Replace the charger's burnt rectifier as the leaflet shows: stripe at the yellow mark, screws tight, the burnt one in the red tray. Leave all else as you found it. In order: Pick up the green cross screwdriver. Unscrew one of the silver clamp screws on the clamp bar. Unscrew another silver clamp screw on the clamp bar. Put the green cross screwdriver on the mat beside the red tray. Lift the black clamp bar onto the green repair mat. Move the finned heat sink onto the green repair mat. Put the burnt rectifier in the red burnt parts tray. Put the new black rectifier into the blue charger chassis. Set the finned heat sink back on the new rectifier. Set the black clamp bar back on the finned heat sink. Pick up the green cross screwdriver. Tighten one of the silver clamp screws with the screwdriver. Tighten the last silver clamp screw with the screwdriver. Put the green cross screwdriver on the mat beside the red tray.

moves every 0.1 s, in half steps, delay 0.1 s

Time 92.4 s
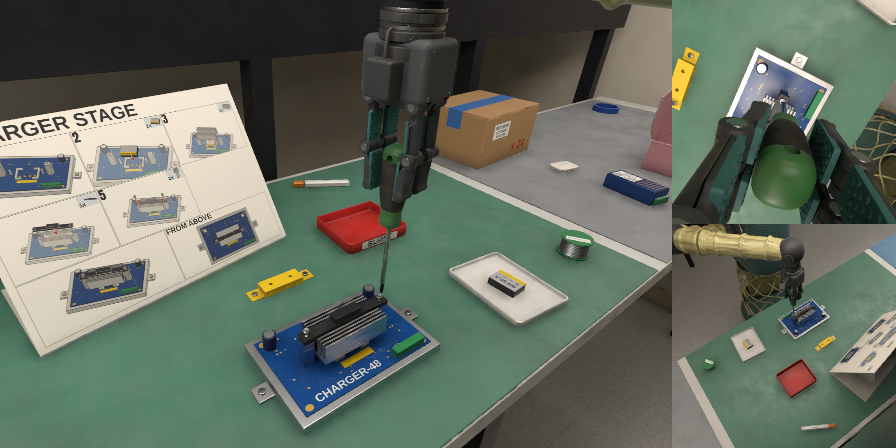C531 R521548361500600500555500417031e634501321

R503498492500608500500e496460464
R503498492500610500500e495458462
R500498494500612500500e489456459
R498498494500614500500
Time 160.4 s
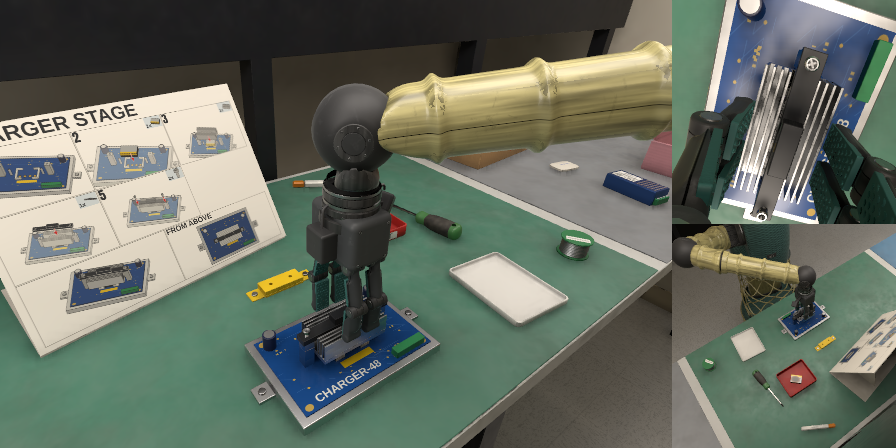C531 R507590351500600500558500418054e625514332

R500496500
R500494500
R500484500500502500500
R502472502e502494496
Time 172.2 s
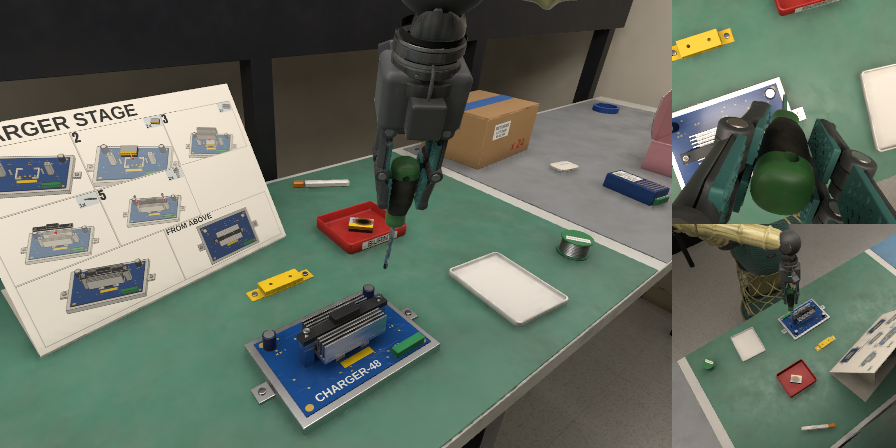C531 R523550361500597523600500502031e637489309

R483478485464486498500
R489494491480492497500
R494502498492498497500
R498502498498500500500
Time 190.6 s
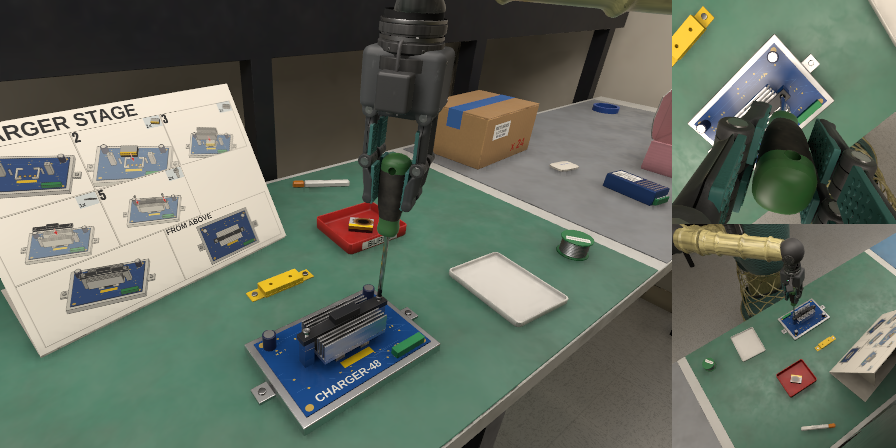C531 R520551359499600500580500440031e634502322

R496510498500610498500e486458465
R496510498500612498500e484458463
R498510500498612498500e481456461
R498510502498612498500e477456458
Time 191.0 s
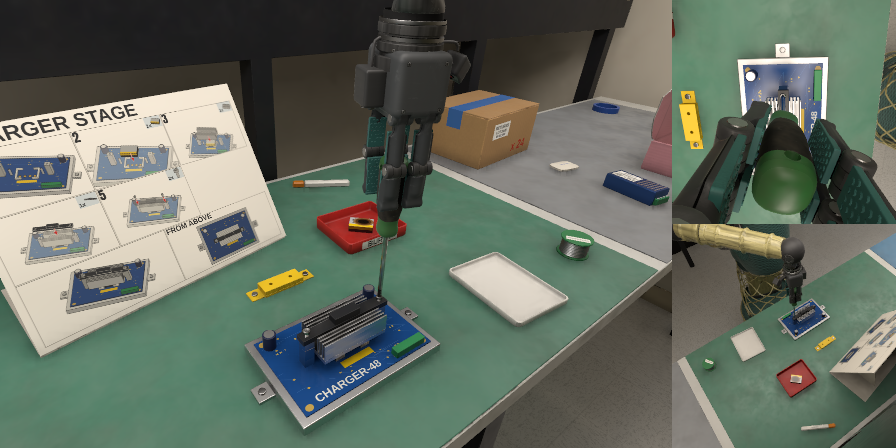C531 R520551359499600500510501400031e632492314

R498510502498616498500e471454456
R496510500498616498500e467452452
R496510500498618498500e461452449
R498510502498620498500e457454447
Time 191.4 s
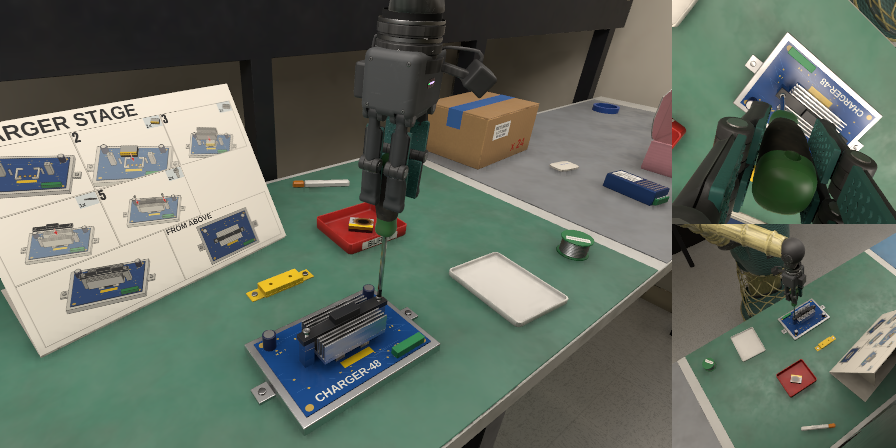C531 R519551359499600501438500422031e628485306

R498510502496618498500e454456445
R498510502496618498500e448458442
R498510500498618498500e444460440
R498510500498620498500e438464438
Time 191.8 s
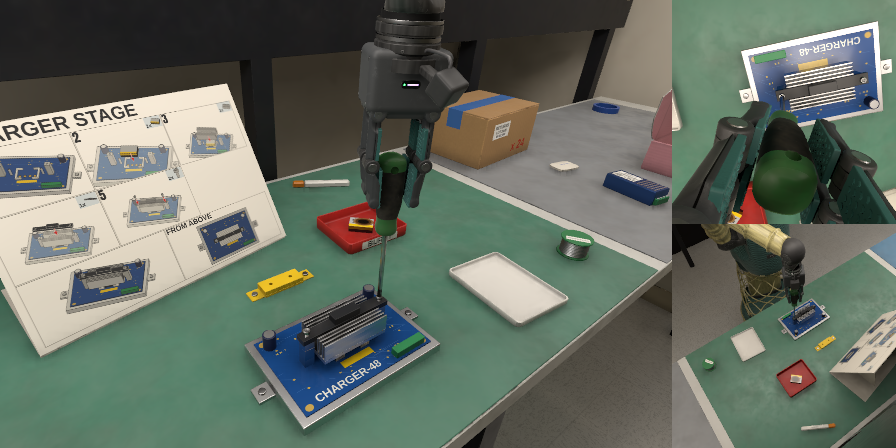C531 R519551360499600501401499510031e616473290

R500510502498618498500e432468437
R500510502496618498500e428472437
R500510502498618498500e422476437
R500510500498618498500e418480434
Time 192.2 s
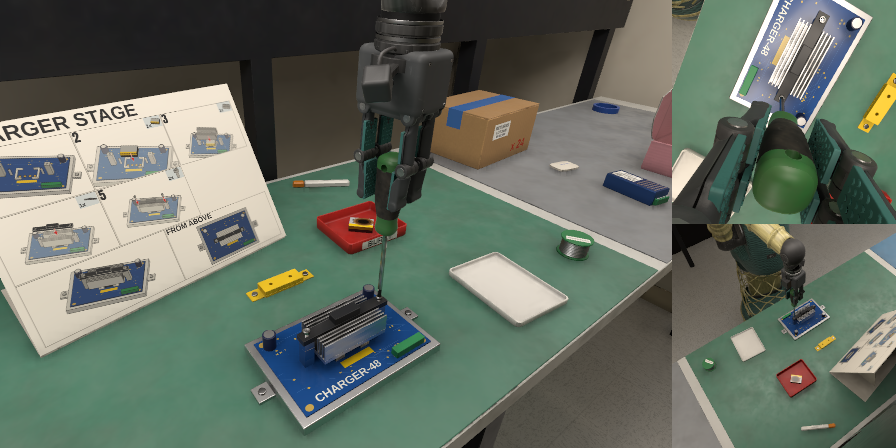C531 R519551360499600500437499578031e606468280

R502510500498618498500e412486434
R502512500498618496500e408492436
R502512500498618496500e408500440
R502512498498612496500e410506444
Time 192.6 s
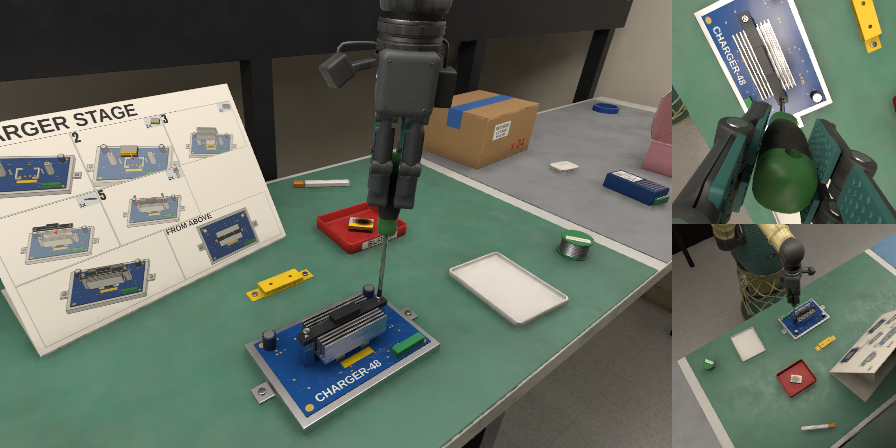C531 R520551360498600500520500598031e590464266

R502510498498582496500
R500510498498550496500
R500510500498524496500
hold
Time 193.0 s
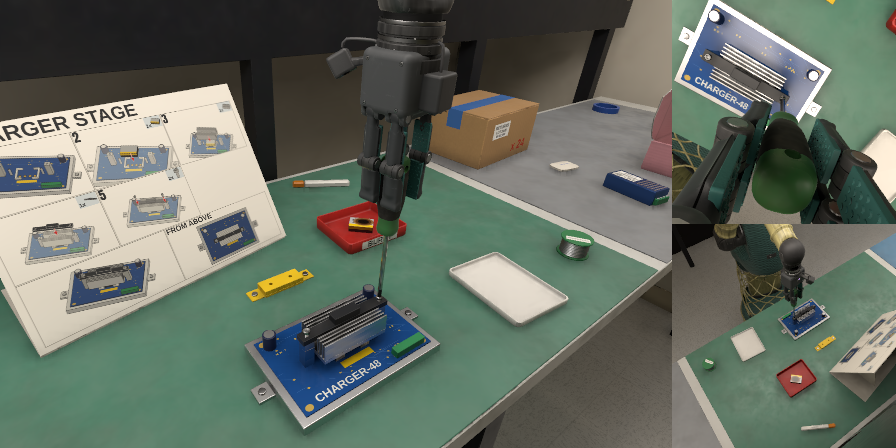C531 R520550360499600500568500573031e575465256

hold
R502508500
R502504500498498498500
R500496498500490498500
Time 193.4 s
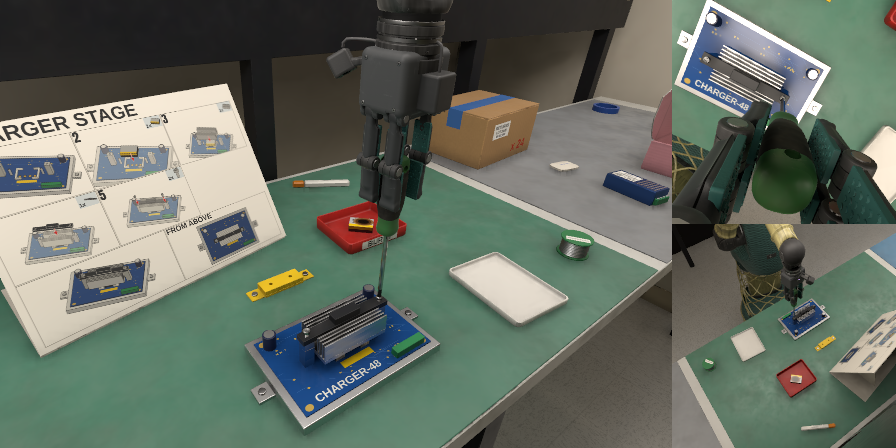C531 R520550360499600500568500573031e575465256

R500488498500478498500
R500486498500446498500
R498492500500414498500e565494544
R498498500500396500500e580496557
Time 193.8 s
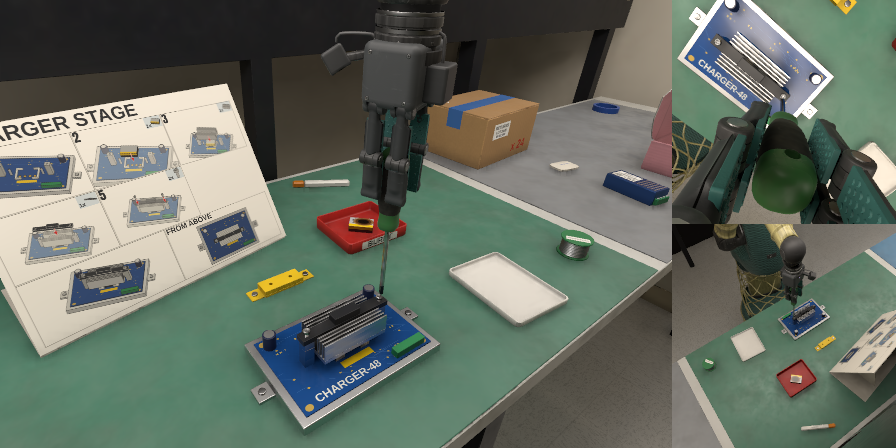C531 R520549360501600501534499594031e583464261

R498500498498392502500
R498500496498390502500e578508561
R498500496500388500500
R500500498500388500500e574518563
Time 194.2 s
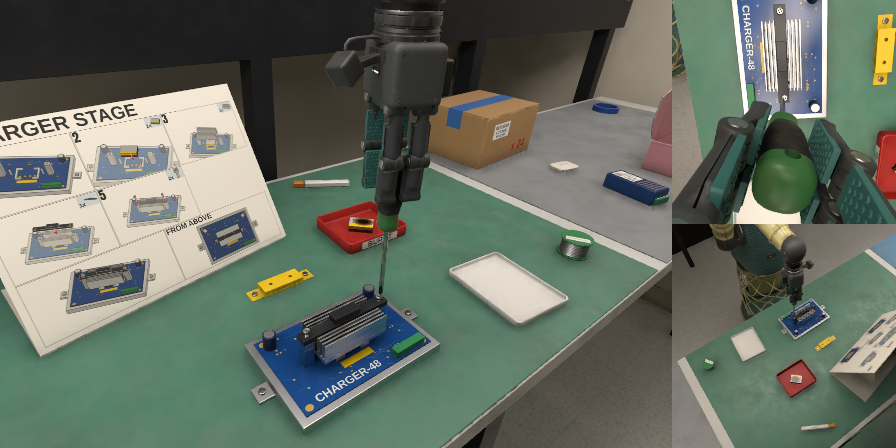C531 R519549359500600500463500593031e596465270

R500498498500388500500
R500498498500388502500e568528565
R500500496500388502500e564534566
R502500498500388500500
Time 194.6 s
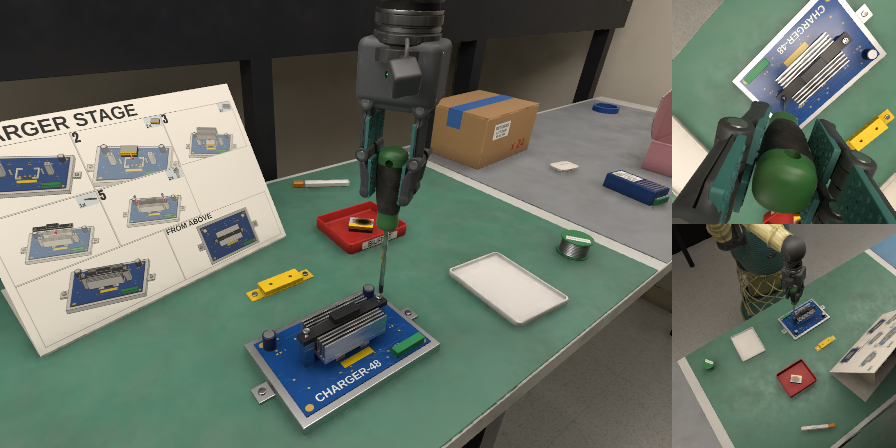C531 R519549359500600500403500522031e614471287

R502500500500388500500e552538562
R502500498500390500500
R502500500500388500500e542544559
R502500500500388500500
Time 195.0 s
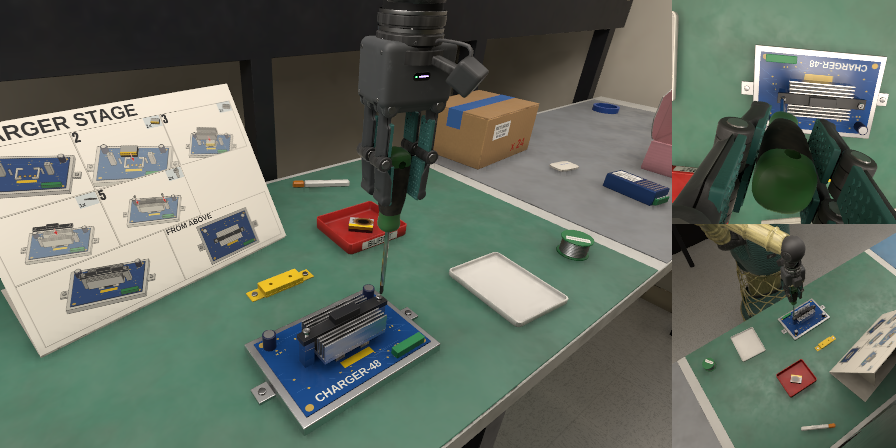C531 R520549359500600500419500441031e624480300

R502500502500388500500e532548554
R502500500500388500500
R502500502500388500500e525548548
R500500502500388502500
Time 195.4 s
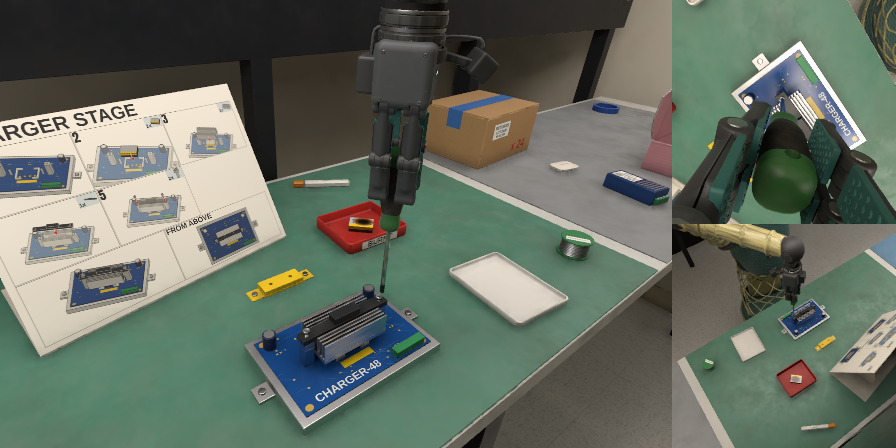C531 R521549359500600500491500400031e631490311

R500500502500388502500e517546545
R500500502502390500500
R498500502502392500500e508544537
R498500500500394500500
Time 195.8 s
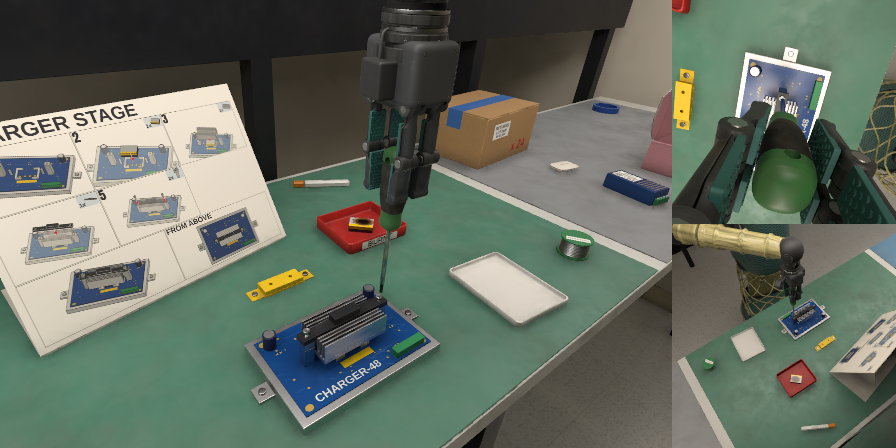C531 R520549360500600500568500427031e634500320

R498500502500394500500e504542534
R498500502500394500500
R496500502502392500500e500538530
R496500500502392500500
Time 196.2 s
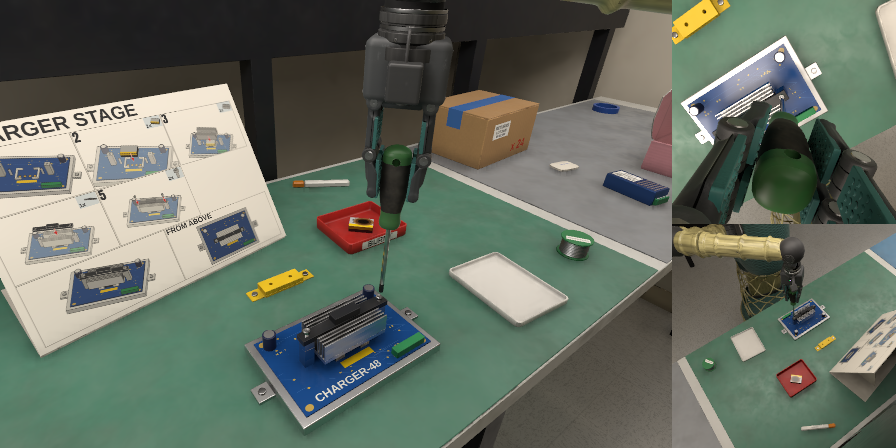C531 R520549360500600500600500499031e634508327

R498500500500394500500e498538526
R498500500500394500500
R496502500500392500500e494536524
R496500498500410500500
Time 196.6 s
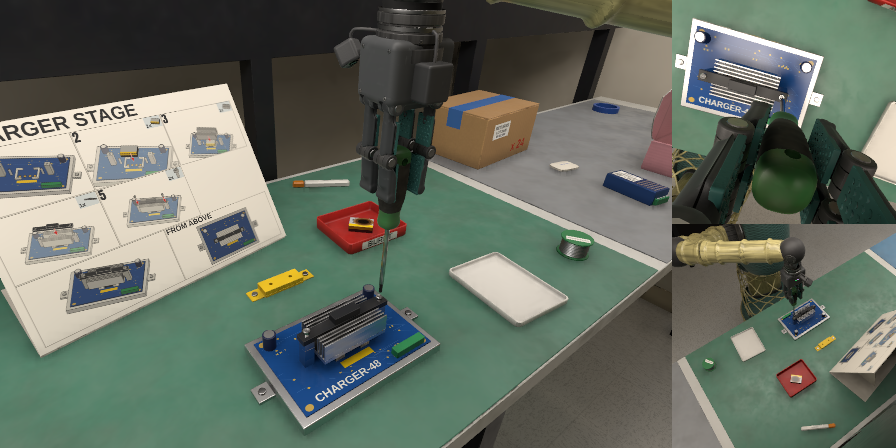C531 R520549360500600500569500572031e634516332

R496500500500442500500
R498498498500470500500
R498498498
R500498498500498500500
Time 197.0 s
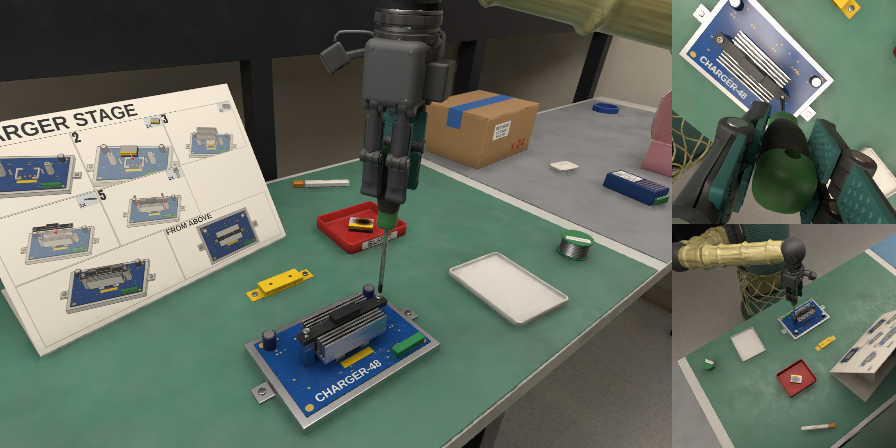C531 R519549360500600500546500589031e633518333

R500500500
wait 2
R498502498
R498504498
R500506500e502510506
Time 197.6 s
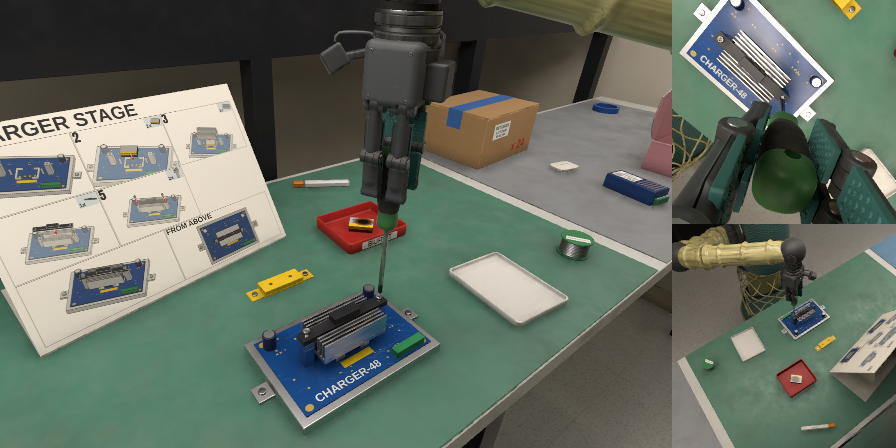C531 R519549360500600499546501589031e633518334

R500510500500512500500
R500514500500534500500
R502510500500562500500
R502510500500588498500e505478484
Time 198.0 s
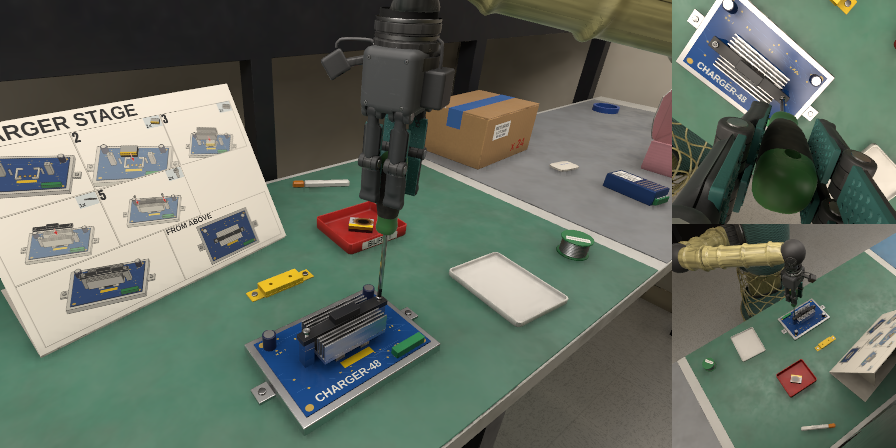C531 R519550361500600500556501583031e634518334

R502510500498602498500e501474482
R500510500498606498500e501468478
R500510498498608498500e499466478
R500510498498608498500e500464476
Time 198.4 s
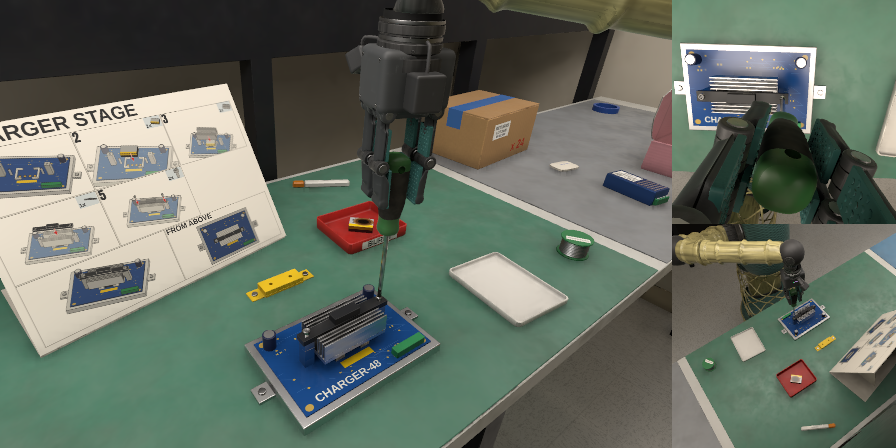C531 R520551360499600500597501525031e635512329

R500510500498606498500e498464474
R500510500498608498500e496464472
R500510498498608498500e494462470
R500510498500608498500e492460467
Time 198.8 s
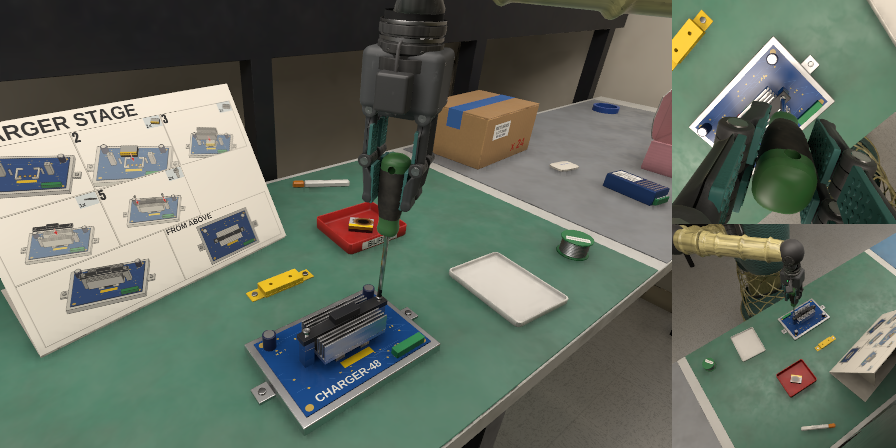C531 R520551360499600500579500439031e634502322

R498510498498612498500e488458465
R498510498498612498500e484456463
R498510498498612498500e481456461
R498510498498612498500e477456456
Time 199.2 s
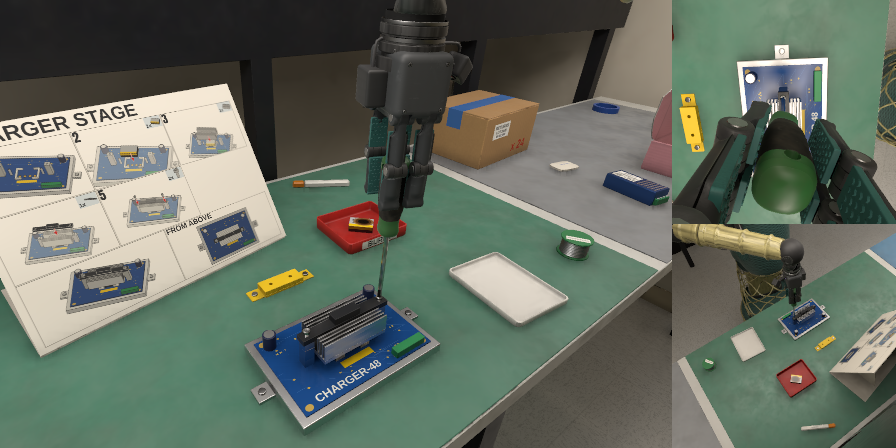C531 R520551359499600500507500400031e632492313

R498510498498612498500e473454456
R496510498498614498500e467454454
R496510498498616498500e461454449
R496510500498618498500e456454445
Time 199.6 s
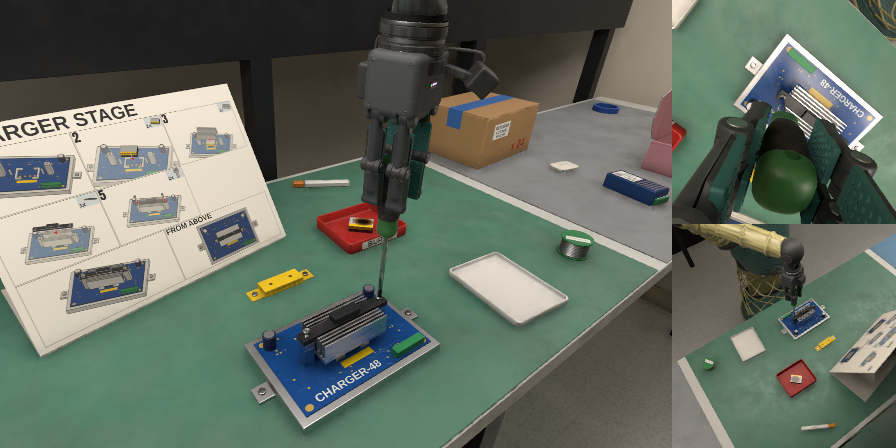C531 R520551359499600501430500429031e626482303

R496510500496620498500e450454443
R496510500496618498500e446456442
R496510500498618498500e442460440
R496510500498618498500e436464438
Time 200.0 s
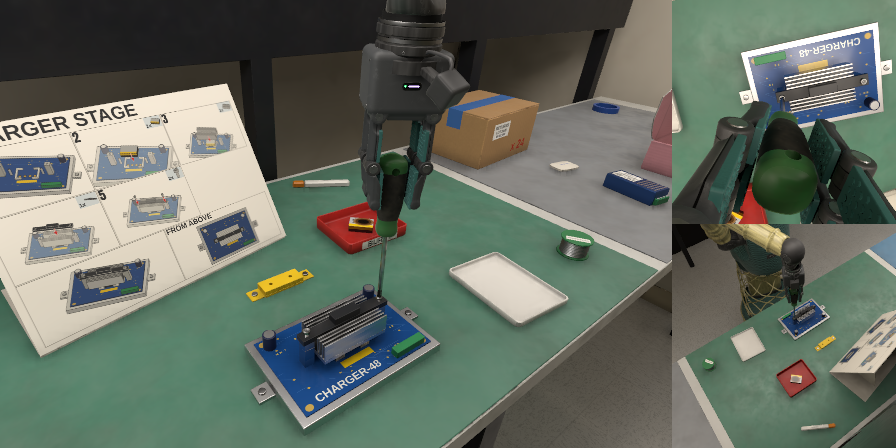C531 R519551359499600500400499499031e619475293

R498510502498618498500e430468437
R498510502498618498500e426472437
R498510504498618498500e420476437
R500510502498620498500e416482434
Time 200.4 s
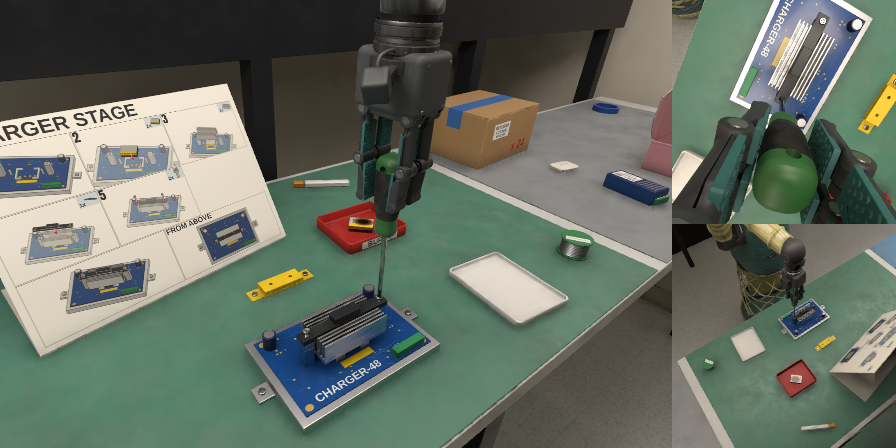C531 R519551359499600500436499577031e606467279

R500510502498618498500e412488436
R502510502498618496500e408494436
R502510500498616496500e406500442
R502510500498596496500e421504451
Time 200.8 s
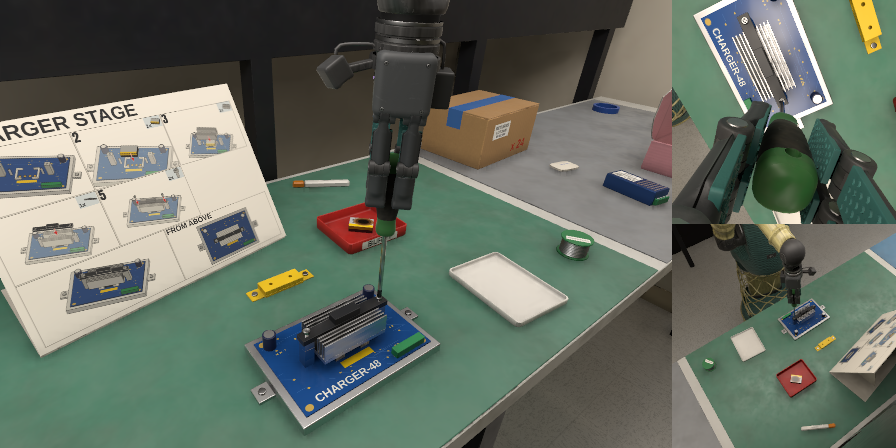C531 R519551360499600500531501595031e584464263

R500510500500566496500e442506468
R500510500500536498500e465506484
R500510500498514498500
hold
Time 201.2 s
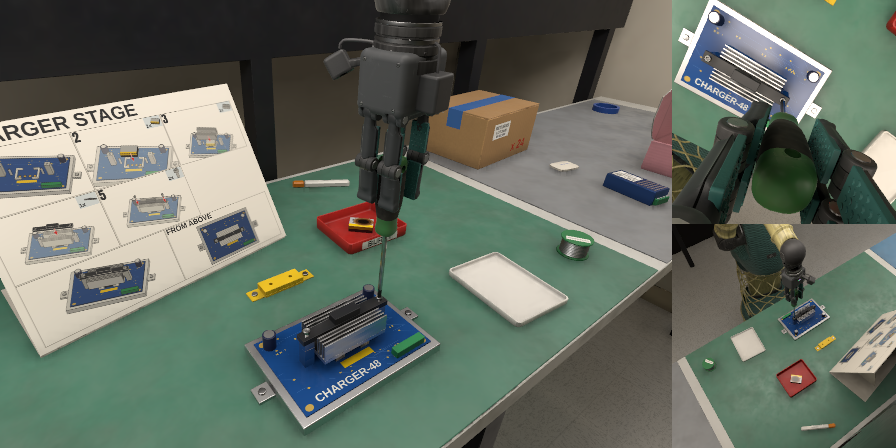C531 R519551360499600500567500574031e577465258

hold
R500508500
R500504500500498498500
R500496500500492498500
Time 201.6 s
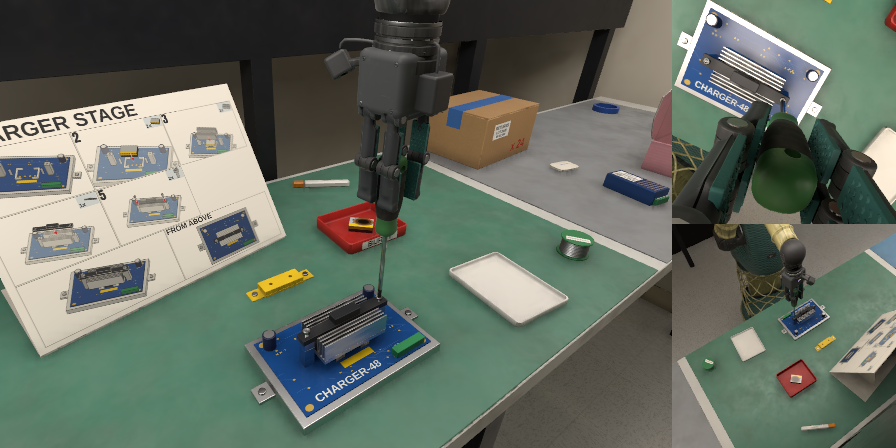C531 R519551360499600500568500573031e577465258

R500488498500478498500
R500486498500444498500
R498492496500414500500e565494542
R498498496500398500500e581498553
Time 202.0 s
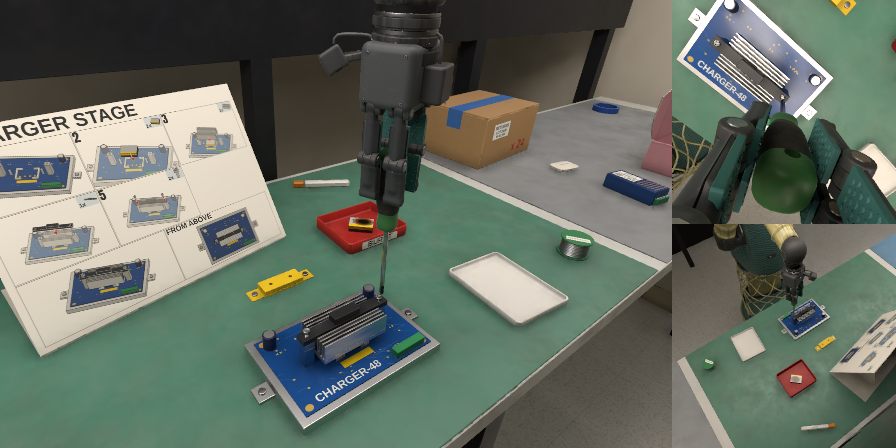C531 R519549360500600500543499590031e580464260

R500500498500390500500
R498498496498388502500
R498498494498388502500e578514563
R502500496500390500500e576520563
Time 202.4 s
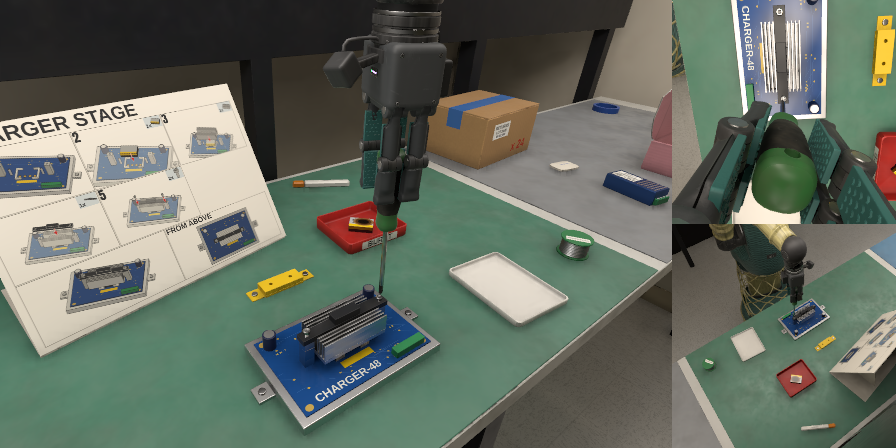C531 R519549359500600500463500593031e597465272

R502500496500388500500
R502500496500388500500e566530562
R502498496500390500500
R504500498500388500500e556536562
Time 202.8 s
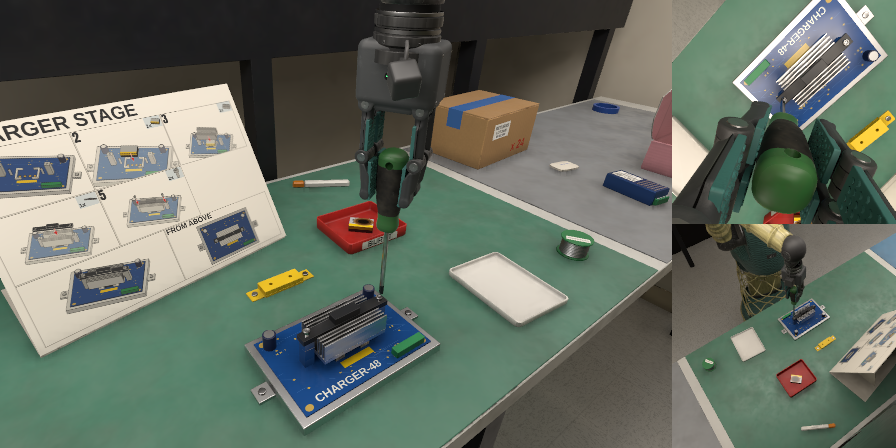C531 R519549358500600500406500533031e612470285

R504500500500388500500
R504500502500388502500e548544561
R502500500500388500500
R502500500500388500500e536548557
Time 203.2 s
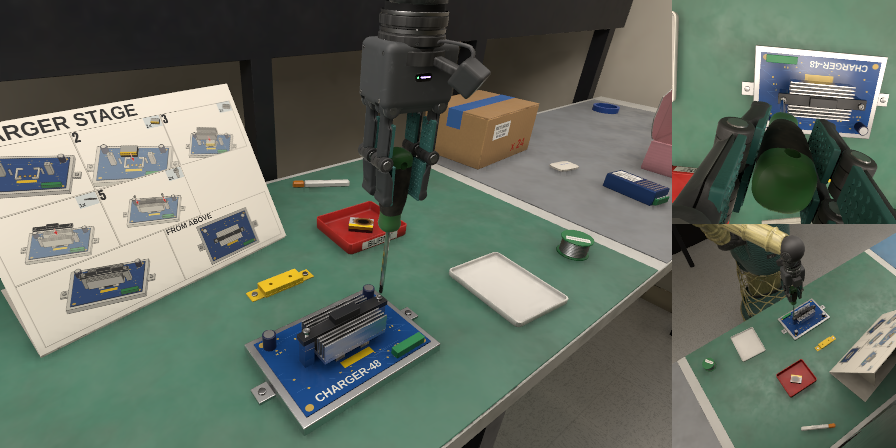C531 R520549359500600500413500450031e624478298

R502500502500388500500
R504500504500388500500e527548552
R502500504500388500500
R500500504500388500500e517546545
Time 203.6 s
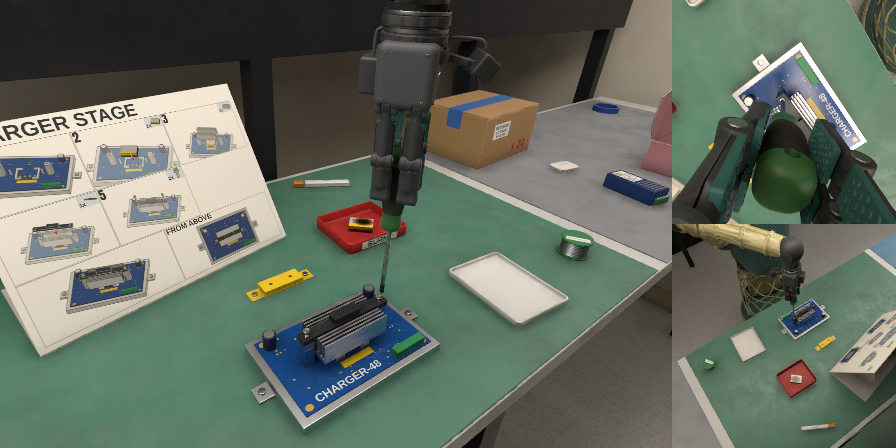C531 R521549359500600500491500400031e632491312

R498500504500390500500
R498500504500390500500e511546541
R496500502500392502500
R496500502500394502500e506542534
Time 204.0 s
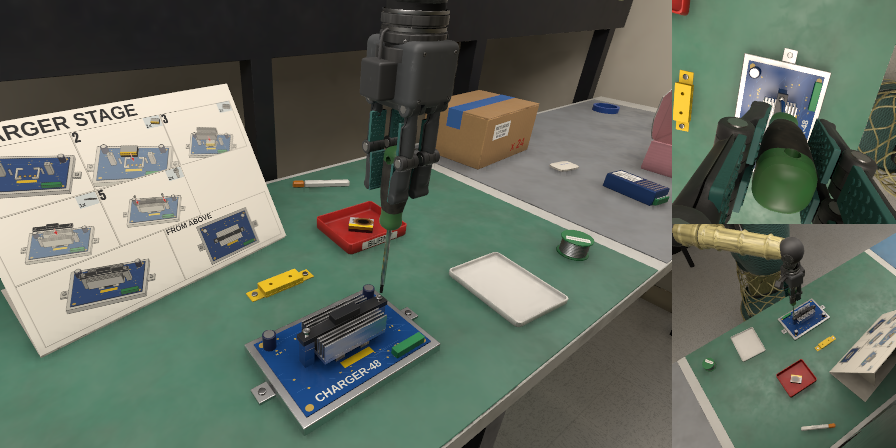C531 R521549360500600500560500420031e634499319

R496500502502392500500
R496500502502394500500e498538530
R494500500500394500500
R496502500500392500500e496538528
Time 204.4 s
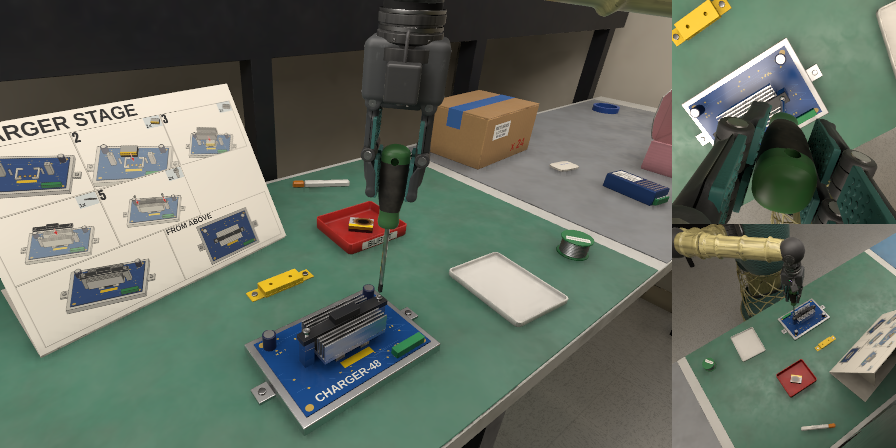C531 R520549361500600500599500489031e634507326

R496500500502394500500
R496500498502394500500e494536524
R494498498500392500500
R496500498500410500500e493530520
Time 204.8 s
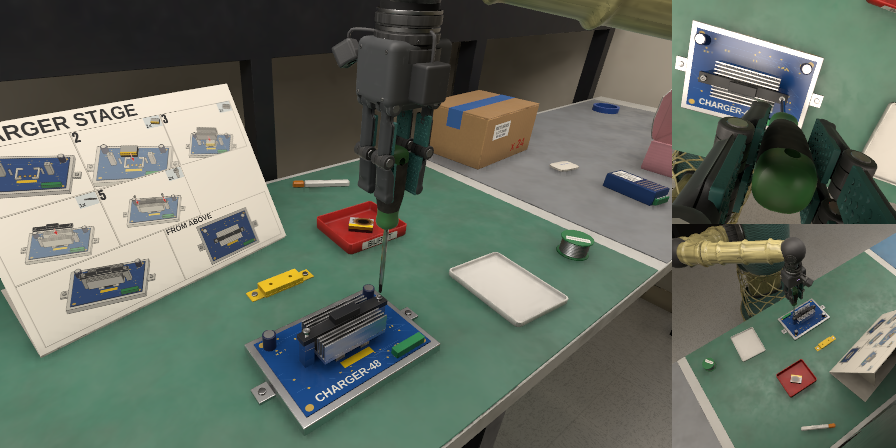C531 R519549361500600500569500572031e633517333

R496500498500442500500
R498500498500470500500
R498500498500488500500
hold
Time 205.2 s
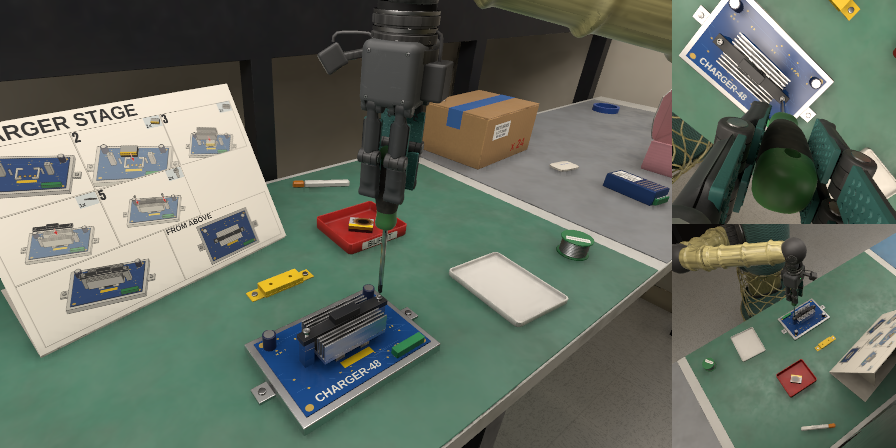C531 R519549361500600500546500589031e633519334

hold
R500500500
R500502500
R500506500
R500508498500504500500
R500512498500522500500
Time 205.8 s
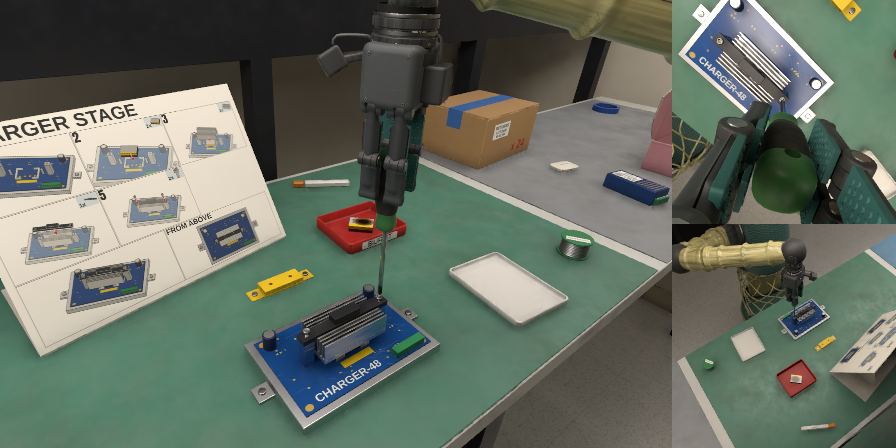C531 R519550361500600500546500589031e633520334

R500512500500544500500e504494496
R502510502500572500500e503486492
R502510504498594498500e503476484
R502508502498604498500e503470480
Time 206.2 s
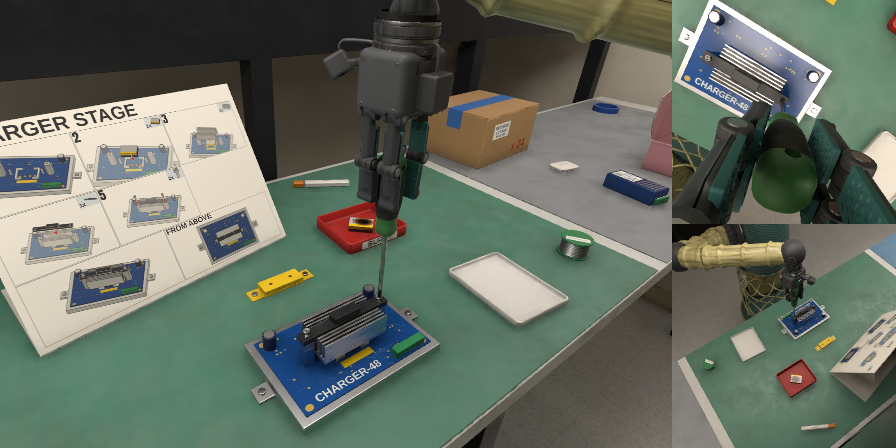C531 R519551361499600500578501563031e634516332

R502508500500608498500e503468478
R502508498500608498500e504464474
R502508500500608498500e502464474
R502508500498608500500e500462472
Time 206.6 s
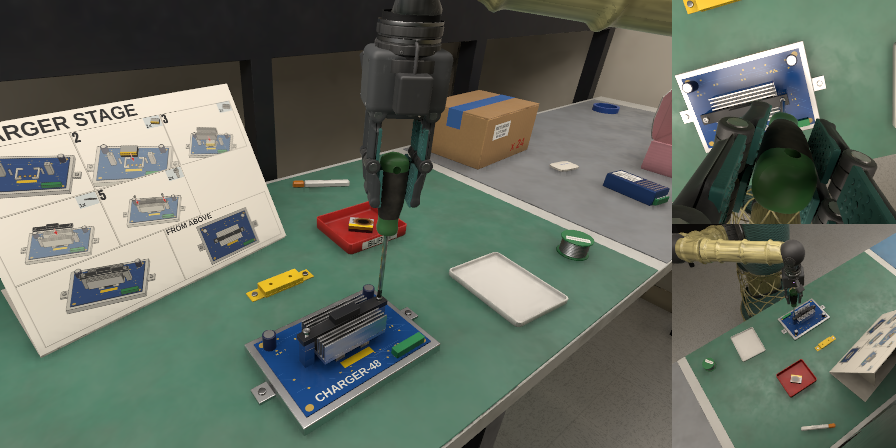C531 R520551361499600500599501487031e635508327

R502508498498608500500e500462472
R502508498500608498500e498462470
R502508496500608498500e494460468
R500508496498608498500e490458465
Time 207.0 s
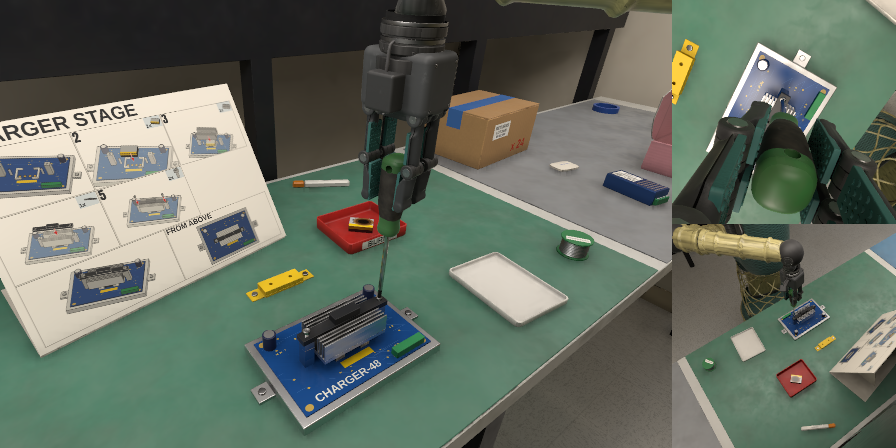C531 R521551360499600500559501419031e634500320

R500508496498610498500e486456463
R498508496498612498500e483456459
R498508496498612498500e477454456
R498508496498614498500e473452454
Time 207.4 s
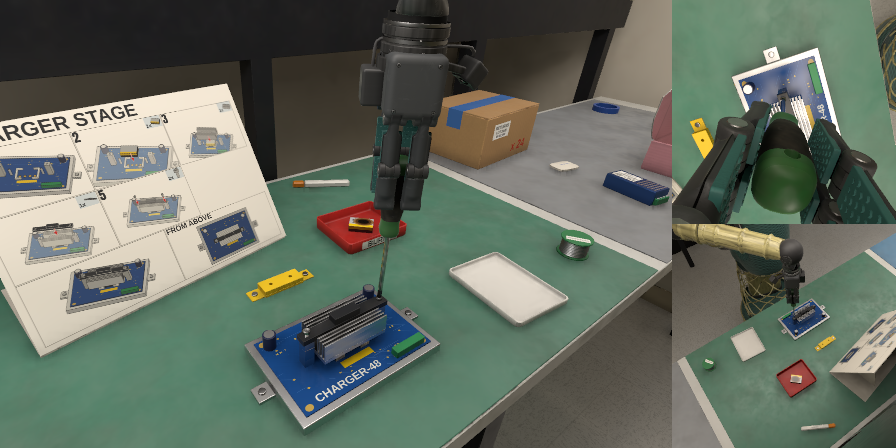C531 R521551359499600500480500402031e632490311

R496508496498614498500e469452452
R496510496498618498500e461452447
R494510498498618498500e456452445
R494510498496618498500e450454445
